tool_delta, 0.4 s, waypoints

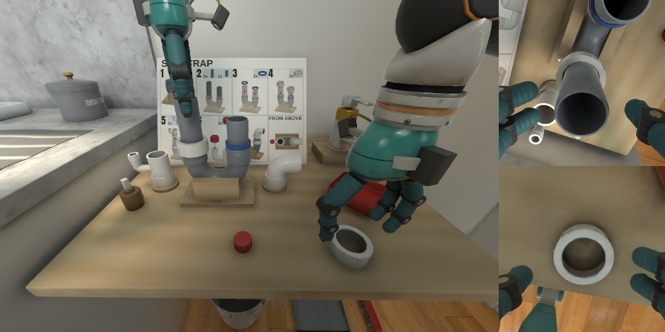R 151 197 171, 0 100 0, 97 0 25, 77, tips 0 -48 145, 12 47 147, -12 47 146. L -110 59 316, 0 100 -1, 32 -1 -95, 67, tips 0 43 145, 12 -42 146, -12 -42 146. Base. Head 1 31. Camera 256, 0 51 86, 100 0 0

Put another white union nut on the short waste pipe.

R500500500500500500501t500500500i500500500m500500500 L461506491504517489501i500500500 B500500500 E500500
